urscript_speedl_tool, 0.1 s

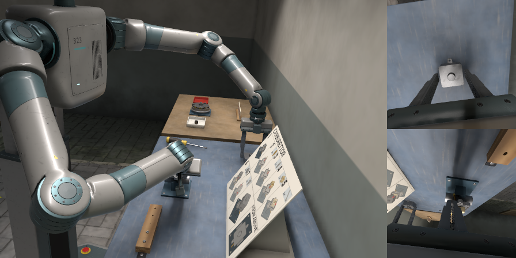R 0 575 1000, 7 65 76, -100 0 9, 5. L 297 625 1292, -1 100 0, 100 1 -6, 75. Base. Camera 660, 2 37 93, 100 -6 0

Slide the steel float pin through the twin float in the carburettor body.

speedl(in_tool([0.000, 0.000, 0.000, 0.00, 0.00, 0.00]), a=5) # right
rq_move(217) # right
speedl(in_tool([0.000, 0.000, 0.000, 0.00, 0.00, 0.00]), a=5) # left
rq_move(107) # left
set_base([0.000, 0.000, 0.00])
